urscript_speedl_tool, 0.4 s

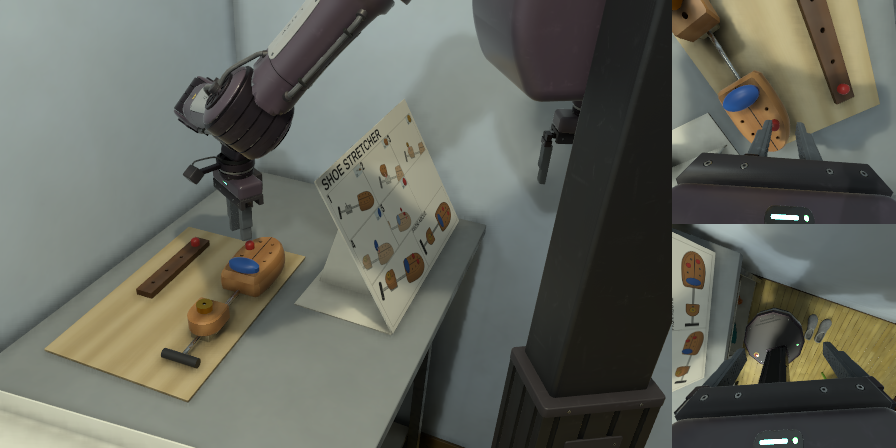R 441 514 1013, 1 100 0, 100 -1 -4, 110. L -171 645 1028, 0 100 0, -58 0 82, 33. Camera 734, 1 52 85, 100 -2 0

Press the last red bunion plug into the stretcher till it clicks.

speedl(in_tool([0.001, -0.001, 0.000, 0.00, 0.00, 0.00]), a=5) # right
rq_move(0) # right
speedl(in_tool([0.096, 0.190, 0.029, 0.00, 0.00, -1.38]), a=5) # left
rq_move(178) # left
